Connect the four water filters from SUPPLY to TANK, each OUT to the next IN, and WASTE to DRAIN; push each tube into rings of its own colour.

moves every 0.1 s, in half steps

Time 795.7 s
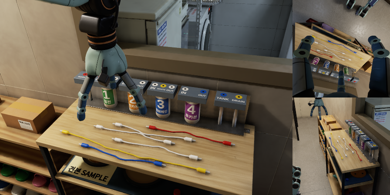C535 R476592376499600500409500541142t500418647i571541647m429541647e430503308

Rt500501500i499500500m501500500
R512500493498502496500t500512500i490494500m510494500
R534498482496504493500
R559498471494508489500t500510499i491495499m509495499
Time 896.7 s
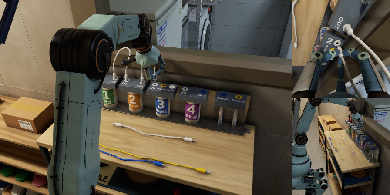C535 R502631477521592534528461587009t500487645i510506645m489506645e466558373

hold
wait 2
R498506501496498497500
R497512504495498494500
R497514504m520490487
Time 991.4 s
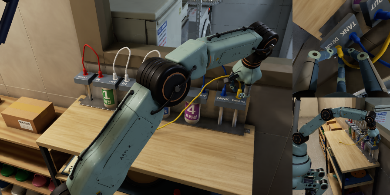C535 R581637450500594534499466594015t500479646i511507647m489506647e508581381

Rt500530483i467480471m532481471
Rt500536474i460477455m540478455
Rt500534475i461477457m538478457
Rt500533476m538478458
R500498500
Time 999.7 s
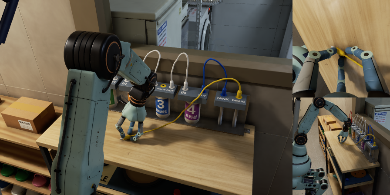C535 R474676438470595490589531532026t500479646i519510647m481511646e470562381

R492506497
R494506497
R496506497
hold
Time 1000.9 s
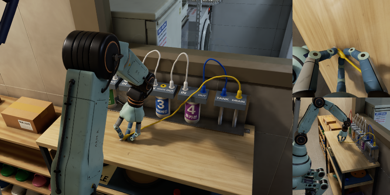C535 R472676437470595490589531532018t500480646i513507647m486508647e469562380

R497494499t500505498i492495496m507496496
R499486498
R500476500t500507497i491495495m509496496
R500472500i490496495m510496496
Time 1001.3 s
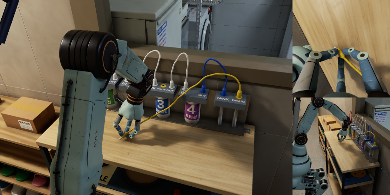C535 R472673437471595490590531532014t500484645i512505646m487507646e469561378

R500480500t500505498i488496494m511495495
R500490500500498500500t500505498i487495493m512495494
Rt500506498i486495493m513495494
Rt500507497i485494492m514494492
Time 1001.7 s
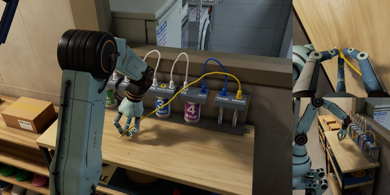C535 R472671437471595490589531532013t500484645i512505646m487506646e468560377

Rt500507497i484494491m515494492
Rt500508496i483494490m516493491
R502498499501502497500t500509496i482493490m517493491
R501488497503504492500i481493489m518492490
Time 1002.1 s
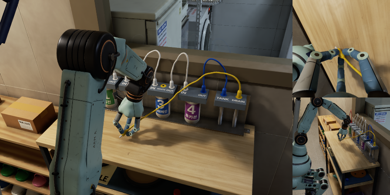C535 R472671437471595490590530532012t500485645i511505646m487506646e468560376

R502476495501508486500t500510495i480493488m519492488
R501466493502512478500i479492487m520492488
R502456490505516470500t500511494i478492486m521491487
R502452490506516468500i477491485m522491486
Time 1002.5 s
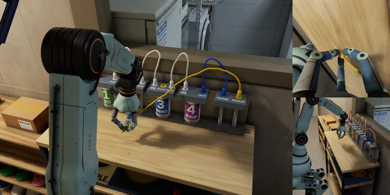C535 R473662435489599495597511523011t500486644i511505646m487506646e464555368

R502452490506516468500t500512494i476491484m523490485
R503454492506516468500i475490483m524490484
R503454492504516469500t500513493i474490482m525490483
R504452491504516469500i473490482m526489483
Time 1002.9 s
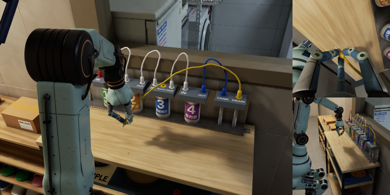C535 R474652433514599498598487511010t500487644i511505646m488506645e461552357

R505454493504518469500t500514493i472490481m527489482
R512456496504518469500
R520456503503516467500
R532456513503516467500
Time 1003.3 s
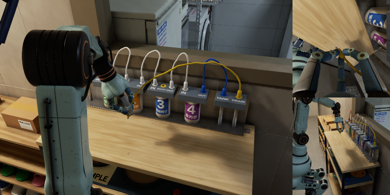C535 R479641433537593498593463498010t500487644i511506646m488507645e461551353

R545458521501518468500
R561460531498516467500
R572464543497514468500
R576468555497506472500
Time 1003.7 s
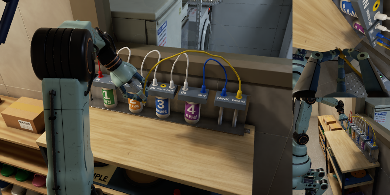C535 R491633440555583493582444489010t500487644i511506646m488507645e461553362

R574472563499496476500t500512493i471490480m527489482
R562482571500484482500
R545492573500472491500
R533496571500464496500
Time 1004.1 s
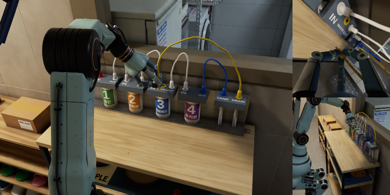C535 R506629457566575500575434500010t500487644i511506646m488507645e462557372

R525500564501462497500
R515506555500460500500
R509510543500460500500
R506510533500462500500t500511494m527490482
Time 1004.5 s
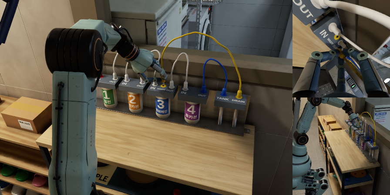C535 R509630467564575517572434519010t500487644i511506646m488507645e462558374

R504508529500466500500t500515492i474486482m525486483
R504508525502472499500
R505506518502480499500
R501504511500486500500
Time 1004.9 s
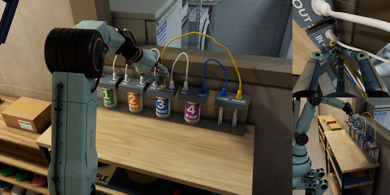C535 R510631474559574531566433534010t500487644i511505646m487506645e463557372

hold
R501502502
R501502502
hold
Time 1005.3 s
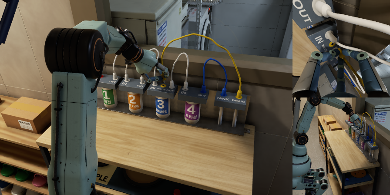C535 R510631474559575532566433535010t500487644i511505646m487506645e463557372

R500502500500498500500
hold
R500500500
hold
hold
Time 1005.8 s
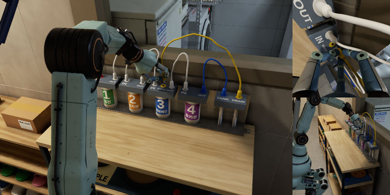C535 R510632474558575532566433535010t500487644i511505646m487506645e463557372

R500504500496502505500
R500508500493502508500
R500510500491500509500
R500508500491500509500
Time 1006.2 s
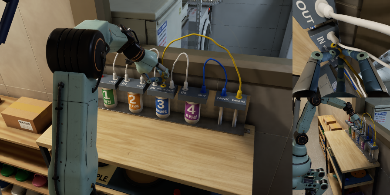C535 R510633474555578529569437537010t500487644i511505646m487506645e464558373

R498510501
R499514503
R500516500
R500518500
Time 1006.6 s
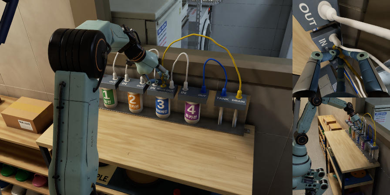C535 R510635474553581527571441539010t500487644i511505646m487506645e464558375

R500520500
R502524499
hold
hold
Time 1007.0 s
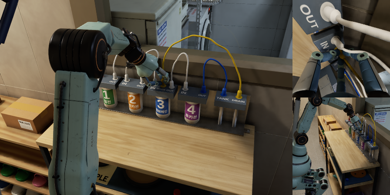C535 R509637474553580528571440538010t500488644i510506646m487506646e464558375

R501512502
hold
Ri475485481
R503510501t500509495i482489487m519490488
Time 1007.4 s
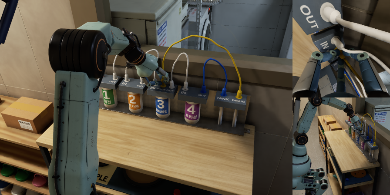C535 R509637474553580528571440538010t500488644i510506646m487506646e464558375

R503506501498500501500t500499500i495497496m506497496
R503504501499500507500t500493502i506503500m497503500
R504504500504502516500t500492503i507504501m496503501
R506502499508506523500t500492503i507504501m496503501
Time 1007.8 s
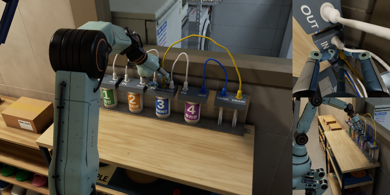C535 R510638474549582528573443538016t500484645i513508646m485508646e465558375

R507498501510506528500t500497501i506504501
R505496502511506530500i505503501m499501500
R507496501512506532500i504503501
R507496501511506530500t500501500i503502501
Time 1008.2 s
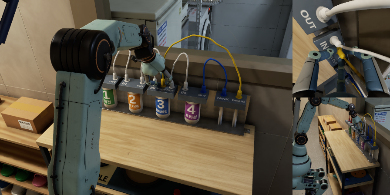C535 R510638474530589534586459530026t500479647i519511647m482510646e466558373

R507496501511506530500i501501500
R504498500509506525500i498499500
R504498498507504517500
hold
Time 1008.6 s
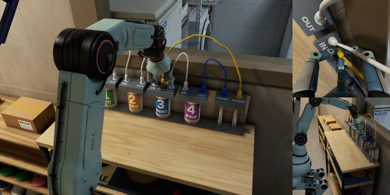C535 R511637474515591539594474523025t500480647i519511647m483510646e468558372

hold
hold
hold
R500500500501500502500
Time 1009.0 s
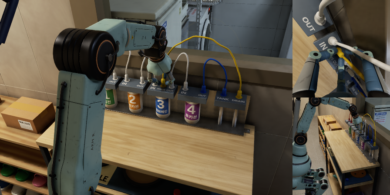C535 R511637474515591539594475523024t500480647i518510647m483510646e468558372

hold
hold
hold
Rt500502500i498499500
Rt500505500i495497500m508495501
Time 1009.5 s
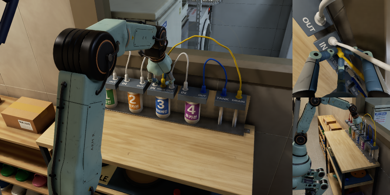C535 R511637474514591540594475523023t500481647i517510647m483510646e468558372

Rt500505500
Rt500505500i495497500m505497500
Rt500502499i498499499m503499498
Rt500515492i482490489m518489488
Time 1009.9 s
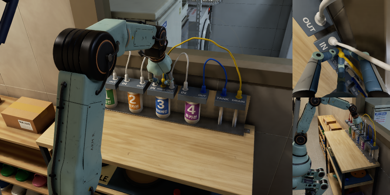C535 R511637474514591540594475523013t500485647i513507647m488507647e468558372

Rt500524487i473484480m528483479
Rt500524486i472484479m529483478
Rt500525485i472484478m529483476
Rt500524486i473484479m529483477
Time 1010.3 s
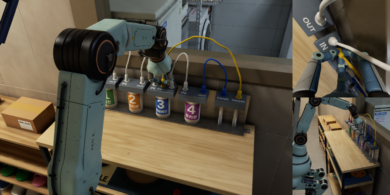C535 R511637474514591540594476523009t500486646i510506646m490507646e468558372

Rt500523486m528483478
R501502502t500524485i472484478m529482476
R501504502t500523487i474485480m528483479
Rt500525485i472483477m530482475
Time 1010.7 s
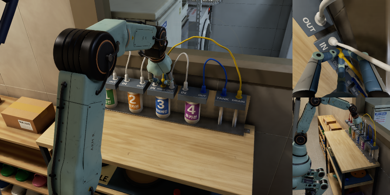C535 R511637474514591540594475523009t500487646i510506646m490507646e468558372

Rt500528482i468481473m533480471
Rt500530479i466480468m536478466
Rm536478467
Ri466480469
R501508502t500530479i466480468m536478466
R500514500
R501520502t500531479i465479467m537477465
R503526501t500531478i464479465m537477463
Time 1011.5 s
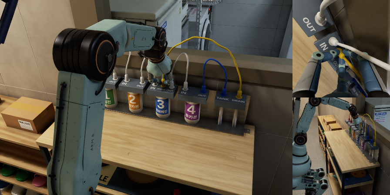C535 R511638474514590540594475523008t500488645i510507645m491508646e468558372

R503532501
R504536503
R504540503
R505538502
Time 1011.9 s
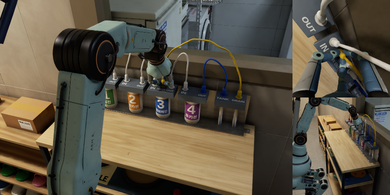C535 R510640474514590541594475523008t500489644i512506646m493510645e468558372

R505540502
R506540503496500500500
hold
hold
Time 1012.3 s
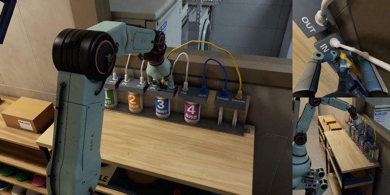C535 R510640474515590541594474522008t500490643i512506646m494511644e468558373

R506522503t500528481m533473466
R505506502
R505498502
R503492501
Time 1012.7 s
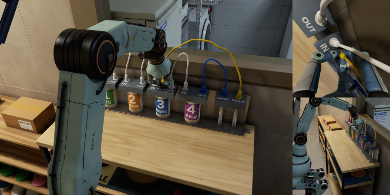C535 R510640474514591539594475523008t500489644i512506646m493510645e468558373

R503492501
hold
hold
R503498501m535475464
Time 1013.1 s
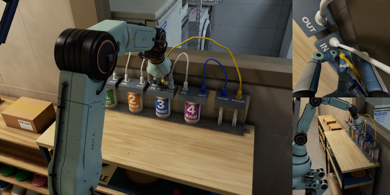C535 R510639474514591539594476523008t500489644i512505646m493510645e469558373

R503502501t500525484i467483471m530478472
Rt500509494i484492488m513488489
R503500501t500493501i502503499m494499500
R503498501t500490502i507506500m489502501
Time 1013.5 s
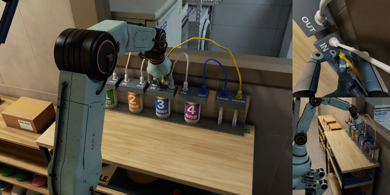C535 R511639474514591539594475523011t500486644i513505646m491510645e469558373

R500492500t500490503i508507501m488502502
R493486495t500493502m491502502
R485478490t500498501i502501501m497501501
R474468477t500501500
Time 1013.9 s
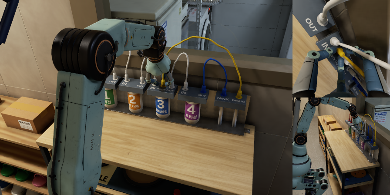C535 R509636473514591539594475523030t500477647i520512647m480511647e467557371

R464462462m501500500
R451466445
R443472430498498501500
R441474422493494499500
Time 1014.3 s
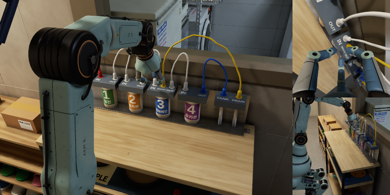C535 R501630464515591540594475523028t500478647i519511647m481511647e461552357

R447476426485488497500
R463478438478482493500
R476478450476478492500
R484480456474478493500
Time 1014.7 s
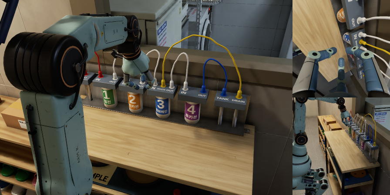C535 R491624447515595529589474538028t500478647i519511647m481511647e458549346

R485482463474480493500
R488484468477482494500
R488486473481484494500
R492490481486488496500
